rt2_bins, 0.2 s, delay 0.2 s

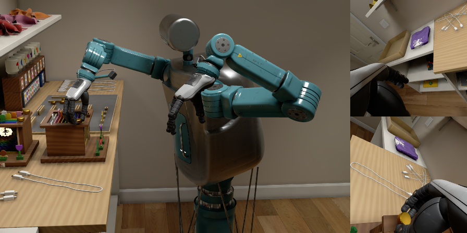R 537 43 153, 0 -1 -100, 81 59 -1, 22, tips 15 29 124, 23 67 126, 6 66 125. L 297 469 246, 0 0 -100, -91 -42 0, 96, tips 15 12 123, 21 -106 124, 4 -106 125. Base. Camera 705 1598 638, -30 -91 -30, -95 31 1

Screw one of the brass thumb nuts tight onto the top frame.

0 128 128 128 126 129 54 249 130 139 124 127 124 126 128 123 126 128 128 128 128 128 128 0 128 128 128 128 128 128 128 128 128 128 128 128
